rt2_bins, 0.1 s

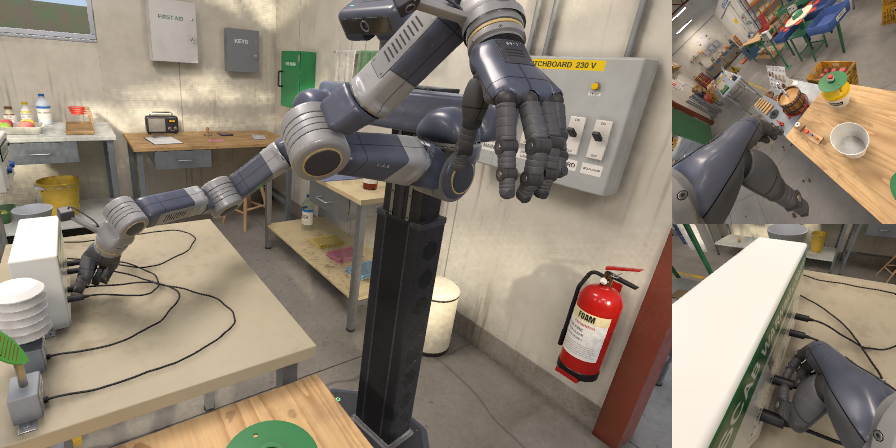R 659 -307 39, 53 11 -84, -17 -96 -24, 1, tips 17 35 105, 18 57 108, 7 45 63, -10 43 56, -22 42 52. L 357 449 460, 4 1 -100, -52 -85 -3, 96, tips 15 12 123, 21 -106 124, 4 -106 125, -13 -107 122, -28 -104 102. Base. Camera 759 668 555, -62 -69 -36, -76 65 7

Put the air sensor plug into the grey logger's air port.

0 130 129 127 128 128 128 255 128 128 128 128 128 128 128 128 128 128 128 128 128 128 128 128 128 128 128 128 128 0 128 128 128 128 128 128 128 128 128 128 128 128 128 128 128 128 128 128
